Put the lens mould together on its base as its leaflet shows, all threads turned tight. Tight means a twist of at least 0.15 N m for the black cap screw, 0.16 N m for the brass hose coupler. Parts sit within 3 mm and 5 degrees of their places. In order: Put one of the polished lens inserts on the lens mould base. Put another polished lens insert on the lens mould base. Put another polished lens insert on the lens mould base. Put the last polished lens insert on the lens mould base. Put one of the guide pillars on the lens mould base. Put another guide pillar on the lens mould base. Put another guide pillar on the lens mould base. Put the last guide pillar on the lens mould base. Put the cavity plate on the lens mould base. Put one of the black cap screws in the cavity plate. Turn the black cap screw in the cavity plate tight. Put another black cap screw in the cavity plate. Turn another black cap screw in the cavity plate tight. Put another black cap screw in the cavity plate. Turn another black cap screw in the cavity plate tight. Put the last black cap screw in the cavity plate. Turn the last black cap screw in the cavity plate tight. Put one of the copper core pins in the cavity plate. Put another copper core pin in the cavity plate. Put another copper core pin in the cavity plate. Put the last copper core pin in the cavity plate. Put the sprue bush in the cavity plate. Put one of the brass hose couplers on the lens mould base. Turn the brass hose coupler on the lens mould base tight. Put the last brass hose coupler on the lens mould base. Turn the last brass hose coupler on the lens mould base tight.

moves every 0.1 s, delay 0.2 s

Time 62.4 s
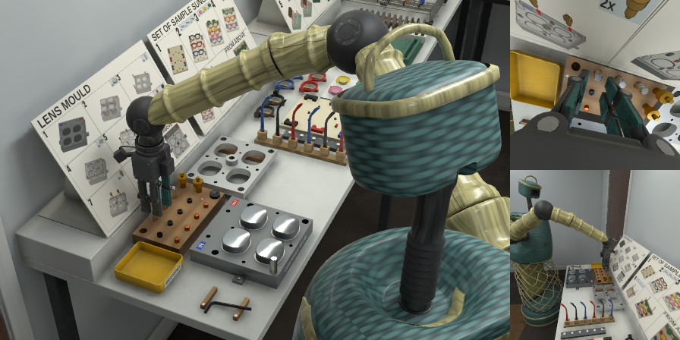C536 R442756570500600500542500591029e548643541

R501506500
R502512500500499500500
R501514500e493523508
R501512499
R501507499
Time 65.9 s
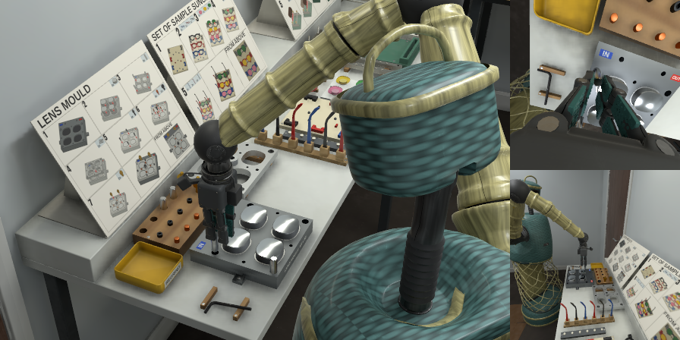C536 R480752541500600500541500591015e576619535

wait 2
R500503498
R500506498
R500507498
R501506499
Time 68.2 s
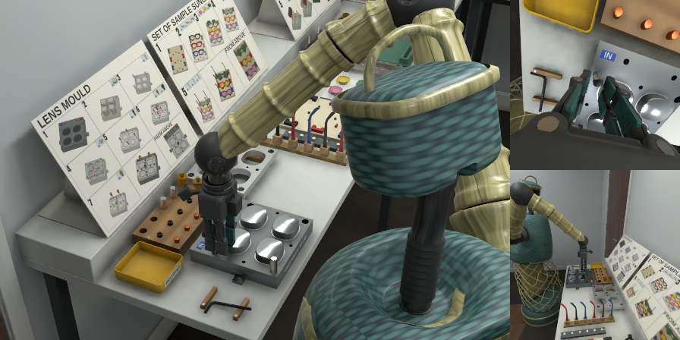C536 R480759540500600500541500591026e573622537

hold
hold
hold
R499487501
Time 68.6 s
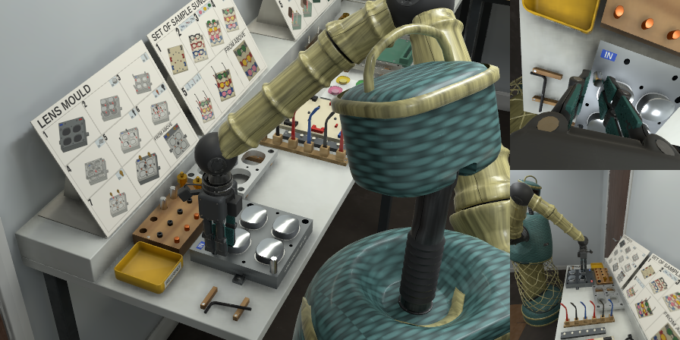C536 R480759540500600500541500591026e573622537

R495477506
R485481518
R475493531500500500503e486526516
R469500537500501500503e480532519
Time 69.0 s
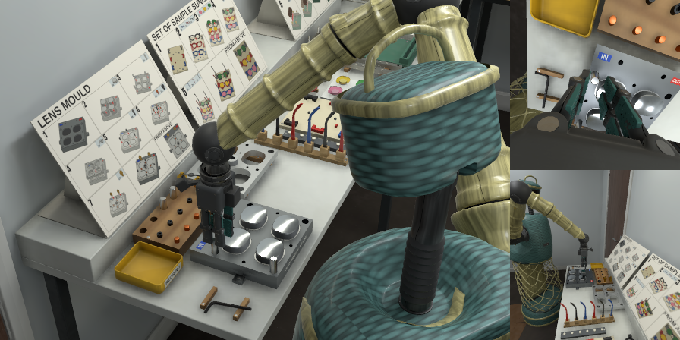C536 R478753542500600500541500591026e575620536

R469500538e477532516
R471498537e474532514
R470498536e473532512
R469498537e471533511
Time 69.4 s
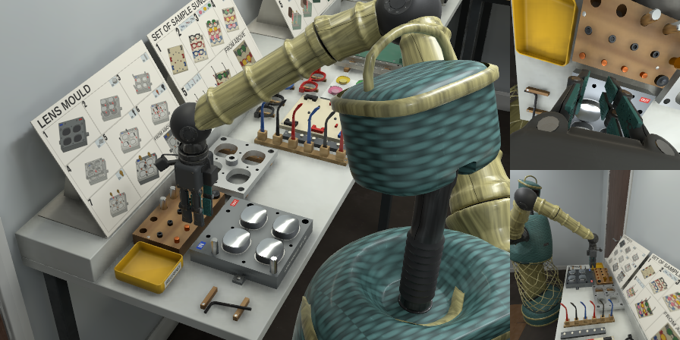C536 R465752559500600499542501591029e569628540

R470499536e470535510
R473501532e470535509
R478505527e472534507
R486511516e478529506
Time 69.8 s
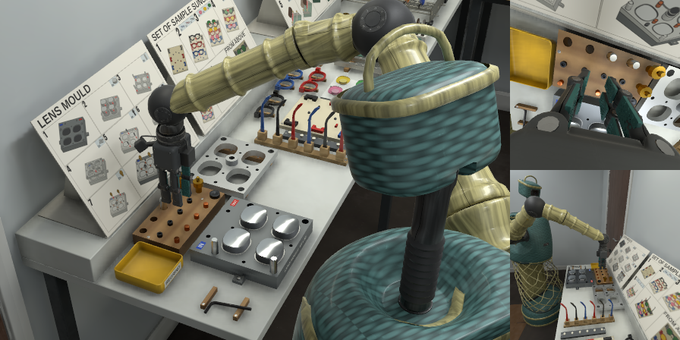C536 R452751574500600499542501591029e560638543

R495515506e485525506
R499511500
hold
hold
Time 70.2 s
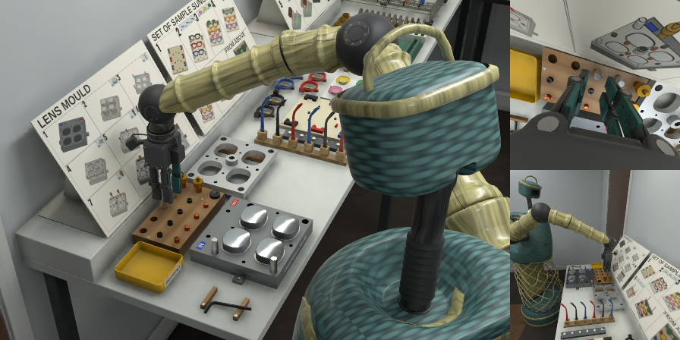C536 R447756581500600499542501591029e553645545

hold
hold
hold
hold
R501506499
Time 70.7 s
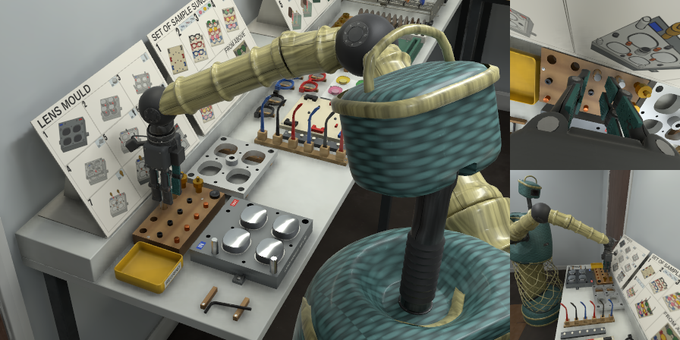C536 R447756581500600500542500591029e553646545

R501512499
R501515499
R501513499
R501507498
hold
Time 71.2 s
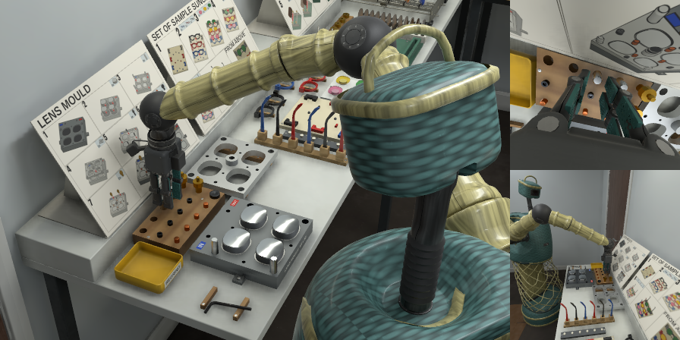C536 R447760581500600500542500591029e552648545

hold
R501500499500500500471
hold
hold
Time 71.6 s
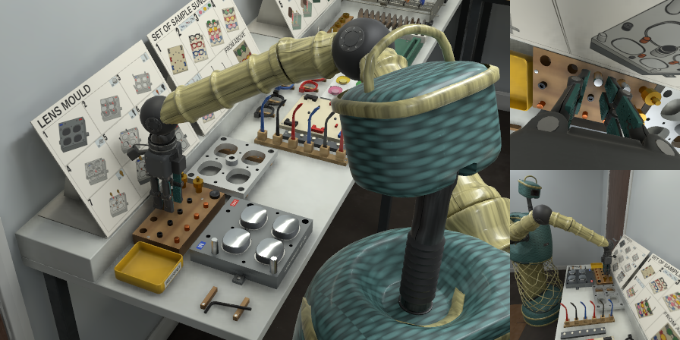C536 R447762581500600500542500591029e552648545

hold
R500500499
hold
hold
R501488499
